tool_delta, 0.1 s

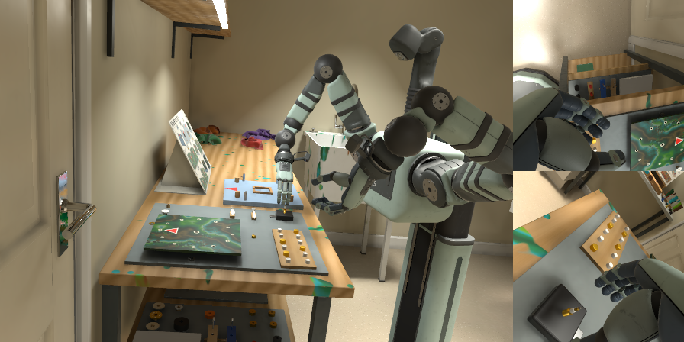R 134 423 1367, -1 100 0, 1 0 -100, 68, tips 13 -1 105, 18 80 105, 3 80 105, -10 80 102. L 143 234 820, -74 24 63, -18 -97 16, 25, tips 12 -20 105, 18 -58 105, 3 -58 106, -10 -58 102. Base. Camera 500, 2 24 97, 100 -9 0

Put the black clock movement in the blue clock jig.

R501502508500500500501t500500500i500500500m500501500r500501500 L500500500t500500500i500500500m500500500r500500500 B500500500
